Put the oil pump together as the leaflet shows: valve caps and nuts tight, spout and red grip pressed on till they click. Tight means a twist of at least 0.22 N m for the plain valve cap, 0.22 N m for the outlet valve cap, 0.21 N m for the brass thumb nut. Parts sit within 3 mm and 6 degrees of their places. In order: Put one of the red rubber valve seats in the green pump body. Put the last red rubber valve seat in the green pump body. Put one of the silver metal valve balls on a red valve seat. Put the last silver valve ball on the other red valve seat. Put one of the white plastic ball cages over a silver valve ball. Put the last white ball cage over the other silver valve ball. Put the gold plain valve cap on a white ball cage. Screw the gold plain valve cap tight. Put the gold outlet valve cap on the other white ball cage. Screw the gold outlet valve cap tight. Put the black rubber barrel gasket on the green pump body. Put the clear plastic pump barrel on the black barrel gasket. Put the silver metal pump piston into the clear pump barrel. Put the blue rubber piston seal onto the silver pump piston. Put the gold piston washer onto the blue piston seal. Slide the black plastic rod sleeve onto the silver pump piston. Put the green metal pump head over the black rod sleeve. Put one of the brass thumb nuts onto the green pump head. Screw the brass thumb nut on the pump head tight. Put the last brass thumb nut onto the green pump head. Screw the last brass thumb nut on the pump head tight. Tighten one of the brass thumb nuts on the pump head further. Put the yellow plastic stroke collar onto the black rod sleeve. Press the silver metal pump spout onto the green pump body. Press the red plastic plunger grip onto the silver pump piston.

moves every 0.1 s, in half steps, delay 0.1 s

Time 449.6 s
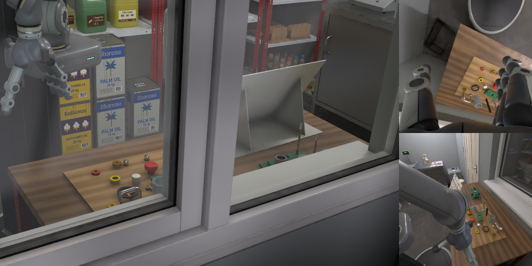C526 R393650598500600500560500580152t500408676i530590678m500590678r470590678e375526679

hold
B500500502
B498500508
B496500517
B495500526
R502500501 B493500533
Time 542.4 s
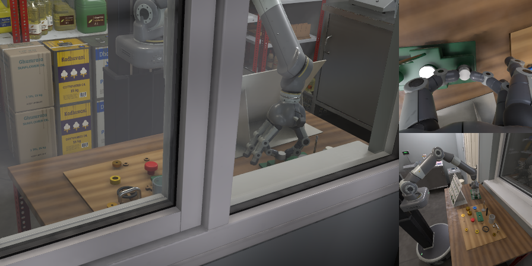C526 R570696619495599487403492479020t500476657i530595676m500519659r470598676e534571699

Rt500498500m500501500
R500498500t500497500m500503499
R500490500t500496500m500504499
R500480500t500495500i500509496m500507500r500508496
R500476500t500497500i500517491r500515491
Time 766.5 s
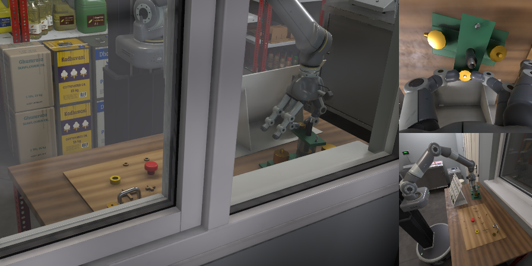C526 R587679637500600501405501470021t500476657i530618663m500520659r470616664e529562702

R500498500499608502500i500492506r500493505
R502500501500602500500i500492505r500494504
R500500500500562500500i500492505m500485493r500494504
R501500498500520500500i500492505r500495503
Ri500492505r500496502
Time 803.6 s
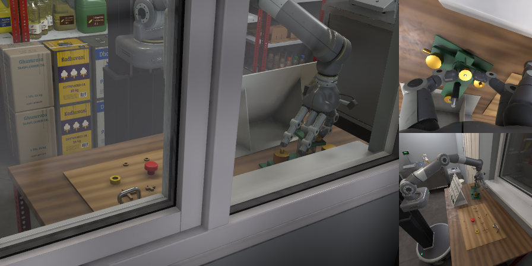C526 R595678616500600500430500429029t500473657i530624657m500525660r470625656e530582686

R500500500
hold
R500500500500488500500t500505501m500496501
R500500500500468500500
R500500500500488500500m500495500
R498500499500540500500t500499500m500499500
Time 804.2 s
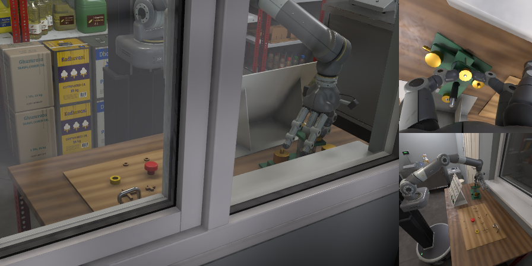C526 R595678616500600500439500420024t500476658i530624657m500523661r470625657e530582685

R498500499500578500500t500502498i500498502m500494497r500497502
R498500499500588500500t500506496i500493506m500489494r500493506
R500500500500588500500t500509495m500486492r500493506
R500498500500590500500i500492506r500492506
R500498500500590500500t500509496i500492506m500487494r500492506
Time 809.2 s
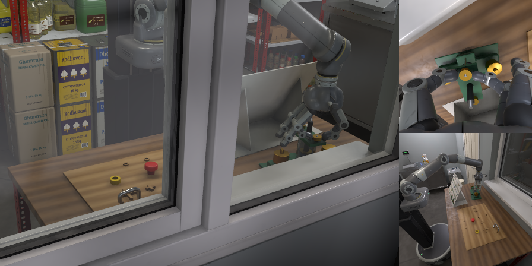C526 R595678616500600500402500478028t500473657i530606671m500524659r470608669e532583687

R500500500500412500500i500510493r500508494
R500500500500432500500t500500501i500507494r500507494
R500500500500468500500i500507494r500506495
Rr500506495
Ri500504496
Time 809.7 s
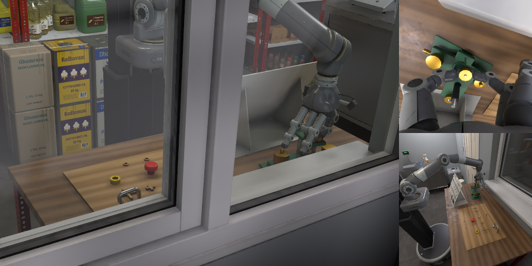C526 R595678616500600500430500428029t500473658i530621660m500525660r470621660e530582686

hold
R498500499500488500500t500505500i500502498m500495500r500501499
R498500499500468500500r500501499
R500500500500488500500m500495500
R500500500500540500500t500500499i500500501m500498499
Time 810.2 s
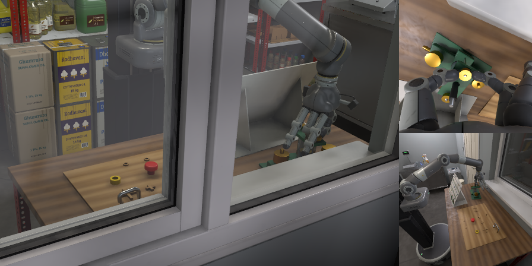C526 R595678616500600500439500420024t500475658i530625657m500522660r470624657e530582685

R500500500500578500500t500504497i500495504m500493496r500495504
R500500500500590500500t500507496i500493506m500488493r500493506
R500500500500590500500t500508496i500490509m500487493r500493506
R500498500500588500500t500508497i500493505m500486494r500492506
R500498500500588500500t500508497i500495504r500492506
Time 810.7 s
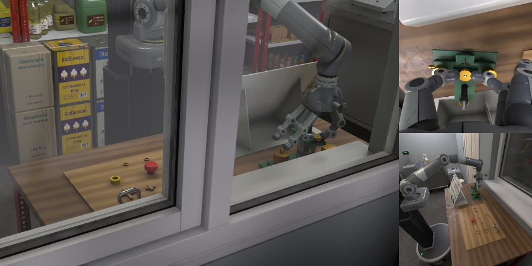C526 R595679616500600500402500483020t500476657i530615665m500520659r470618662e533583688

R500498500498588499500i500494504r500492506
R500498500500568500500i500493505r500492505
R500498500500532500500i500495503r500492505
Rr500492505
Ri500500499r500492505
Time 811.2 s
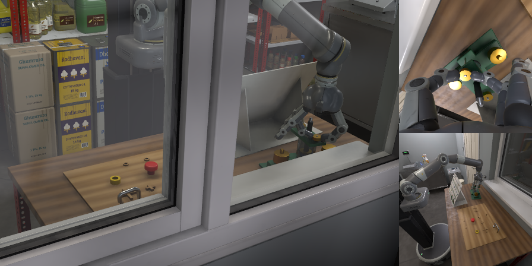C526 R595679616500600500408500539020t500477657i530606672m500520660r470606671e535584691

Ri500498501r500493504
R500498500500510500500t500504498i500499501m500493497r500499500
R500498500500530500500t500499500i500500501m500499500r500504497
R500500500500514500500t500498500m500501500
R500500500500460500500t500497500m500502500r500504498
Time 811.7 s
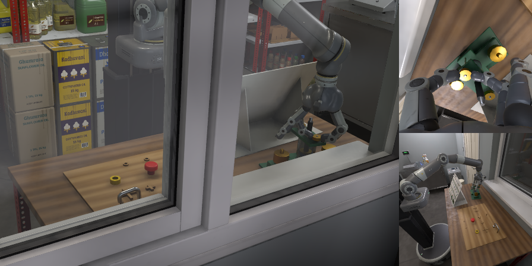C526 R595678616500600500413500549022t500476658i530606672m500521660r470602673e536584691

R500500500500422500500t500497500m500503500
R500500500500412500500
R500500500500410500500m500501499
R500500500500410500500
R498500499500412500500i500506496m500501500r500509494
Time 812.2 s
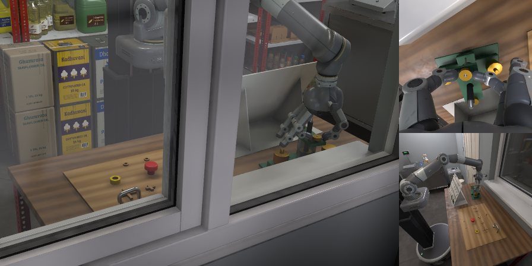C526 R595678616500600500403500477028t500473658i530605672m500524660r470605671e532583688

R500500500500412500500i500511492r500514490
R500500500500432500500i500510493r500515489
R500500500500468500500r500512491
Ri500511490
Ri500509492r500504497
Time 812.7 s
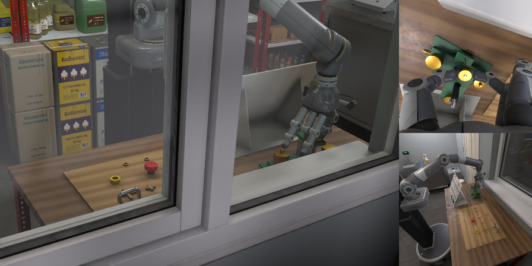C526 R595678616500600500431500428029t500472658i530615665m500525660r470622659e531582686

Ri500509492
R498500499500490500500t500505500i500507494m500495500r500501499
R500500500500470500500
R500498500500488500500m500495500
R498500499502540501500t500499500m500499500
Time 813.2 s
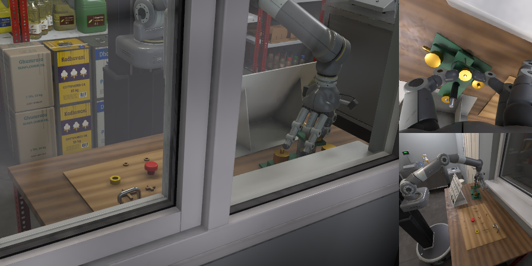C526 R595678616500600500439500421024t500475658i530623658m500522660r470624658e530582686

R498500499502578501500t500502498i500499501m500494497r500499500
R500500500500588500500t500506496i500495504m500489494r500496503
R500500500498590499500t500509496i500491508m500486493r500493506e508498509
R500498500500590500500i500492507r500493505
R500498500500588500500t500509497i500492506m500486494r500494504
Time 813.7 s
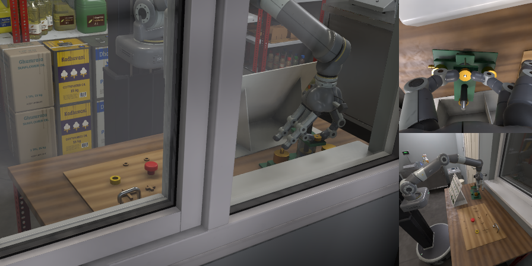C526 R595679616500600500402500483021t500476657i530618663m500520659r470615665e533583688

R500498500500588500500i500492506r500495503
R500498500500568500500i500494504r500492505
R500498500500532500500i500498501m500486493r500492505
Rr500492505
hold
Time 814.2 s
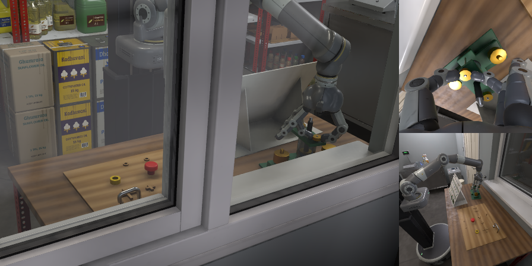C526 R595678616500600500408500538021t500476658i530606672m500521660r470606671e535584690

hold
hold
hold
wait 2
R500498500500522500500t500504498i500503498m500492497
R500498500500532500500t500499500i500501500m500499500
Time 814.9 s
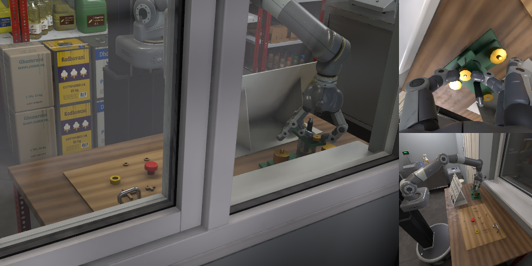C526 R595678616500600500410500544021t500476658i530603673m500521660r470601674e535584690

R500498500500490500500t500498500m500501500
R500498500500438500500t500497500m500502500
R501500498500414500500t500497500m500503499
R500500500500410500500r500502499
R500502500500410500500t500499500i500501499m500502499r500503498
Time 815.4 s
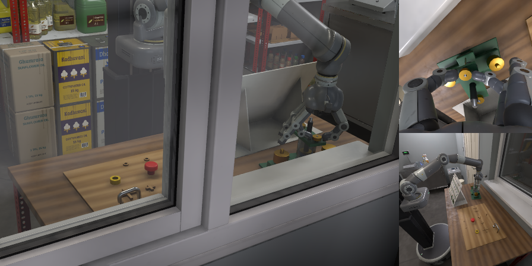C526 R595678616500600500400500495028t500473658i530604673m500524660r470601674e533583688

R500500500500412500500i500503499r500504498
R500500500500412500500i500511493r500511493
R500500500500418500500i500514490r500513491
R499500502500448500500i500512491r500515489
Ri500509493
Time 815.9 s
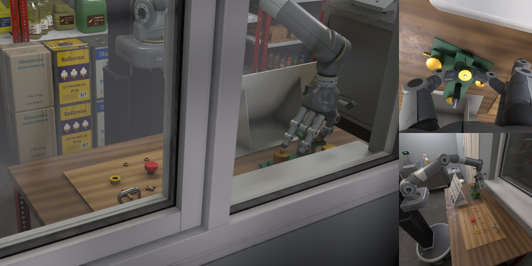C526 R595678616500600500430500429029t500472658i530615666m500525660r470615665e530582686

Ri500509493r500508493
Rr500505496
Ri500505496
Ri500504496r500504496
Rr500502498
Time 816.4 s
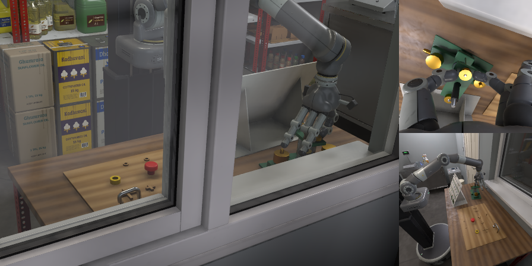C526 R595678616500600500430500429029t500472658i530623659m500525660r470624658e530582686

R498502499
hold
hold
hold
R500500500500478500500t500505500m500495500
R500500500500468500500
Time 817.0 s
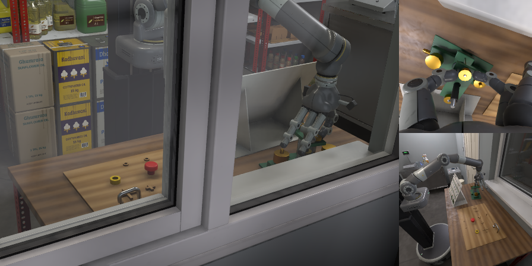C526 R595679616500600500431500427029t500473658i530625657m500525660r470625657e530582685

R500500500500510500500
R500498500500562500500t500500499m500498499
R500500500500586500500t500503497i500495504m500493496r500495504
R500500500500590500500t500507496i500493506m500487494r500493506
R500500500500590500500t500508496i500493506m500486493r500493506
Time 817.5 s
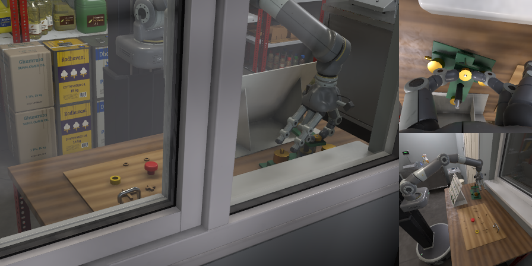C526 R595679616500600500413500450025t500474658i530624657m500522660r470624657e531583687

R500498500500588500500t500509497i500492506r500492506
R500498500500588500500i500492506m500487494r500492506
R500498500500582500500i500492506r500492506
R500498500500550500500i500492505r500492505
R500498500500516500500t500508496i500492505m500486494r500492505
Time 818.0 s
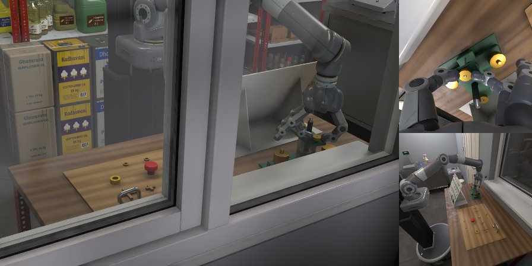C526 R595679616500600500405500531022t500476657i530612667m500521659r470612667e535584690

R500498500500502500500i500492505r500492505
Ri500492505r500492505
R500498500500502500500t500506497i500495503m500489495r500495503
R500498500500520500500t500502499i500501499m500496498r500501499
R500500500500530500500t500499500i500505497m500501500r500505497
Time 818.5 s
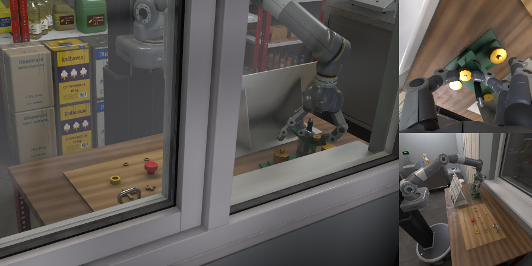C526 R595679616500600500408500539022t500476657i530601674m500521660r470601674e535584690

R500500500500488500500t500498500m500502500
R500500500500438500500t500497500m500502500
R500500500500414500500
R498500499500410500500
R500498500500410500500i500507495m500501500r500507495
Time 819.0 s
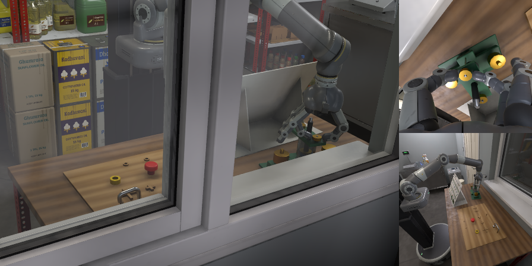C526 R595679616500600500400500503028t500473657i530605671m500524660r470605671e533583689

R500498500500412500500i500513491r500513491
R500500500500412500500i500515489r500515489
R498500499500418500500i500511492r500512491
R498500499500450500500i500507494r500507494
Ri500504496r500504496
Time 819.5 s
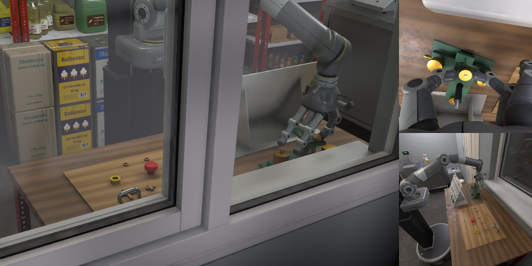C526 R595678616500600500428500431029t500473657i530621660m500525660r470621660e531582686

R500500500500498500500
R500500500i500502498
Rr500501499
R500500500500498500500t500504500m500496500
R500500500500480500500t500505500m500495500r500501500
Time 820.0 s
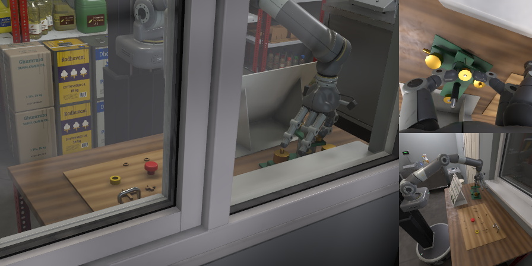C526 R595678616500600500431500428028t500473658i530624657m500525660r470624657e531583686

R500500500500470500500m500495500
R498500499500512500500t500499500m500499500e495498496
R498500499500564500500t500501499i500499501m500495497r500498502
R500500500500586500500t500505497i500496503m500490494r500494505
R500500500500588500500t500509496i500493505m500486493r500491508
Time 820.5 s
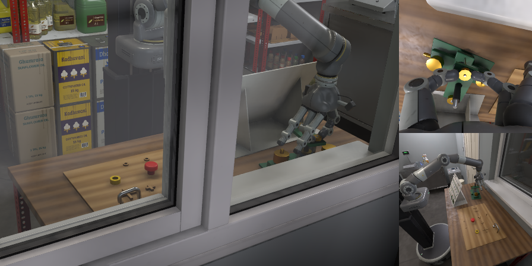C526 R595679616500600500413500450022t500475657i530623658m500521659r470623658e531583686

R500500500500588500500t500508496i500492506m500488494r500492507
R500498500500590500500t500508496i500493506m500487494r500492506
R500498500500590500500t500508497i500494505r500492506
R500498500500582500500i500492505r500493505
R500498500500550500500i500492505
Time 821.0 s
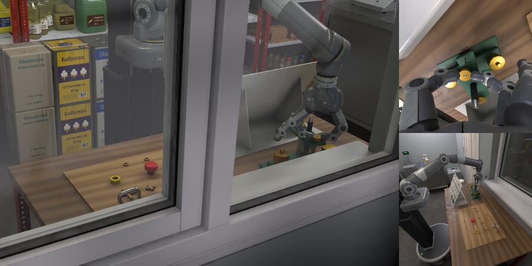C526 R595679616500600500405500532020t500476657i530612666m500520659r470608670e534584690

Ri500492505
hold
Ri500494504r500501499
R501498498500504500500t500506497m500490496
R501498498500522500500t500502499i500501500m500496499r500501499
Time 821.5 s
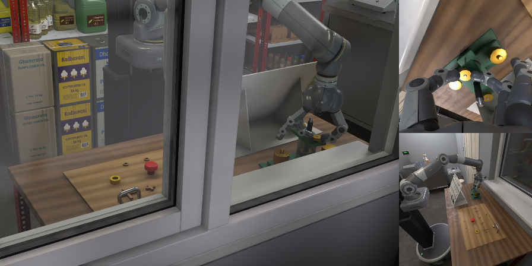C526 R595679616500600500408500539021t500477657i530603672m500520659r470604673e535584690

R500498500500530500500t500499500i500503498m500501500
R500500500500488500500t500498500m500502499r500504498
R500500500500436500500t500496500i500502498m500502499
R498500499500414500500t500497500
R500500500500412500500m500501500
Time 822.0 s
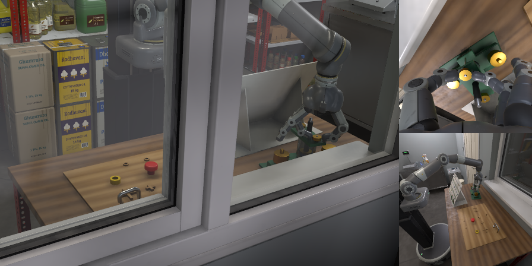C526 R595679616500600500401500512027t500473657i530606670m500523659r470606672e534583689

R502500501500412500500
R500500500500412500500
R500500500500412500500i500503498m500501500r500503498
R498500499500416500500i500511494r500510493
R500500500500448500500i500513492r500514490
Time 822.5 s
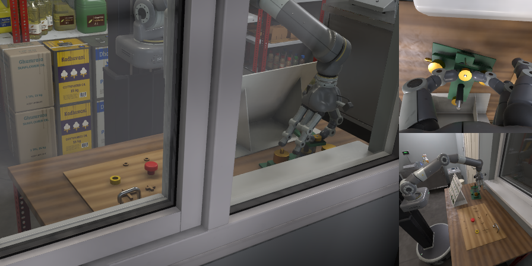C526 R595679616500600500420500440028t500473657i530608669m500524659r470608670e531583687

Ri500512491m500501501r500513490
Ri500507494r500506495
Ri500505496r500505496
R498500499500498500500t500504501i500504497m500496500r500505495
R498500499500480500500t500505501m500495500
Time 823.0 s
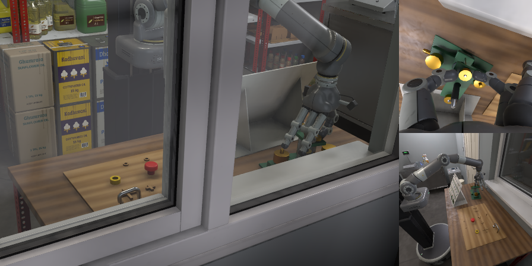C526 R595679616500600500431500428029t500473657i530624658m500525660r470621660e530582686

R500498500500470500500m500495500r500503497
R500500500500512500500t500500499m500499499
R498500499500562500500t500502498i500497503m500494497r500498502
R498500499500586500500t500506496i500493506m500489494r500493506
R500500500501590498500t500509496m500486493r500493506
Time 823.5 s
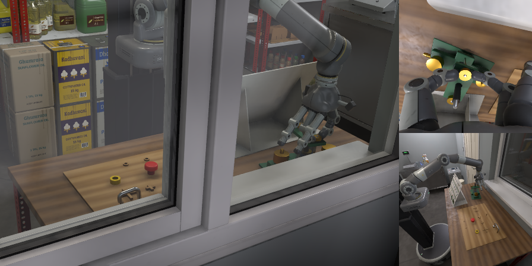C526 R595679616500600500413500450023t500475658i530622659m500521660r470622659e532583687

R500498500500588500500i500492506r500492506
R499498502500588500500t500509496i500492506m500487494r500492506
R500498500500588500500i500492506m500487494r500492506
R500498500500582500500i500492505r500492505
R500498500500552500500i500492505r500492505
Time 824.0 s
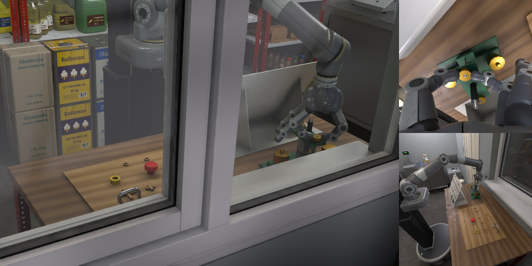C526 R595679616500600500403500524022t500476657i530612667m500521659r470612667e534584689

Ri500492505r500492505
Ri500492505r500492505
Ri500493504r500492505
hold
hold
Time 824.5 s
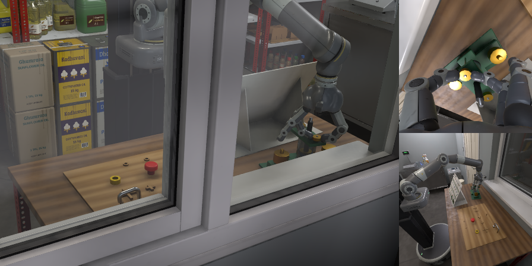C526 R595679616500600500408500538021t500476657i530599675m500521659r470599675e535584690

Ri500498501r500499500
hold
R500496500
Rr500498500
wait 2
R500498500500522500500t500504498m500493497
R500498500500532500500t500499500m500499500r500502500
R500498500500490500500t500498500m500501500
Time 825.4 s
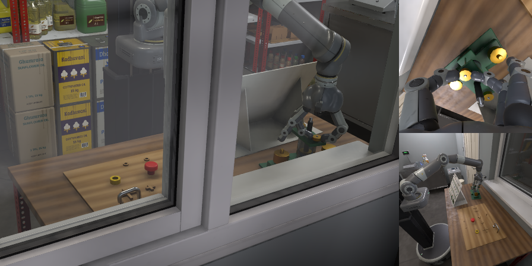C526 R595679616500600500412500547022t500476658i530598675m500521660r470595676e536584691

R500498500500438500500t500497500m500502500r500501500
R500500500500414500500m500502499
R500500500500410500500
R500500500500410500500
R500500500500412500500e482494484
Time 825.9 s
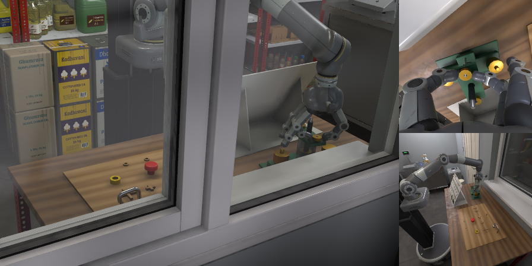C526 R595678616500600500401500486028t500473658i530598675m500524660r470597676e533583688

R498502499500412500500
R498500499500418500500i500512493m500501500r500513493
R500500500500450500500i500519488r500517490
R500500500500484500500i500520487r500516490
Ri500514490r500514490
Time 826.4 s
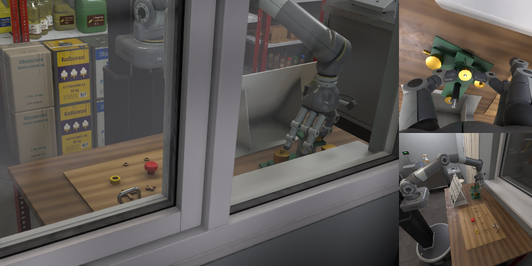C526 R595678615500600500430500429029t500473658i530611668m500525660r470609669e530582685

Ri500509492r500512491
Ri500506495r500509492
hold
Rr500502498
Rr500503497
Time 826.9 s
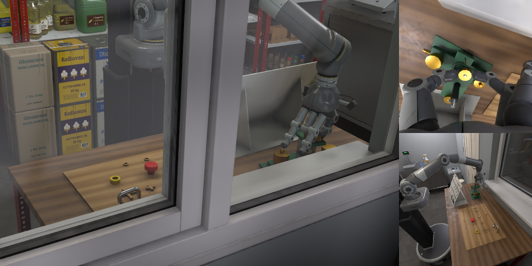C526 R595678616500600500430500429029t500472658i530624657m500525660r470620661e530582685

Rr500503497
Rr500505496
Ri500500499
Rr500505496
R500500500500488500500t500505500m500495500r500503497
R500500500500468500500
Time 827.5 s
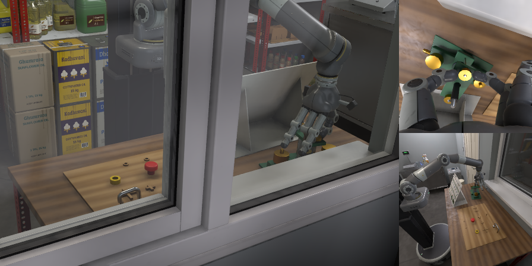C526 R595679616500600500432500426028t500473658i530620661m500524660r470624658e530582685

R500500500500488500500
R500500500500540500500t500500499m500498499
R499502502500578500500t500503498i500502498m500493497r500495504
R500502500500588500500t500507496i500499501m500488494r500493506
R500500500500588500500i500495504m500487493r500492506
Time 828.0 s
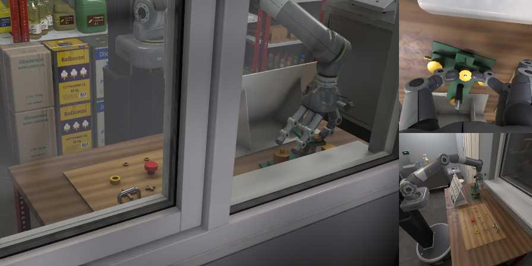C526 R595679616500600500409500458021t500476657i530618663m500520659r470621660e532583687

R500498500500588500500t500509497i500494505m500487494r500492506
R500498500500590500500i500493505r500492506
R500498500500590500500i500494504r500492505
R500498500500568500500r500492505
R500498500500530500500m500486494r500492505
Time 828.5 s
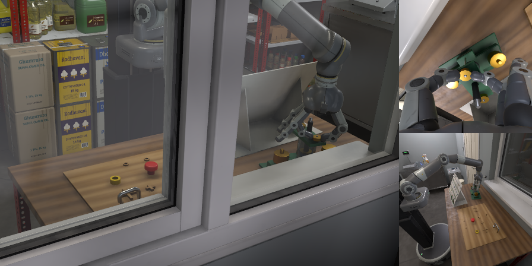C526 R595679616500600500407500536020t500477657i530606672m500521659r470608669e535584690

Ri500502498r500492505
Rr500492505
Rr500491504
R500500500499512502500t500504498i500503498m500493497r500498501
R500500500500532500500t500500499i500502499m500499500r500505497
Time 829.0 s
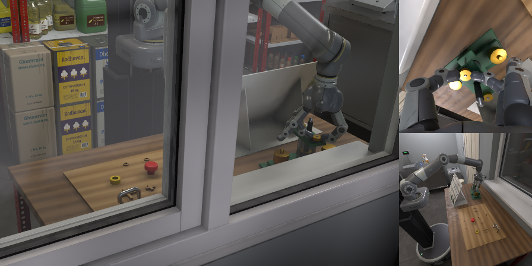C526 R595679616500600500409500542020t500477657i530602674m500521660r470597675e535584690

R500500500500512500500t500498500m500501500
R500500500500460500500t500497500m500502500
R500500500500422500500t500497500m500503500r500502499
R498500499500412500500i500502499r500502499
R500500500500410500500t500498500i500503498m500501499r500503499
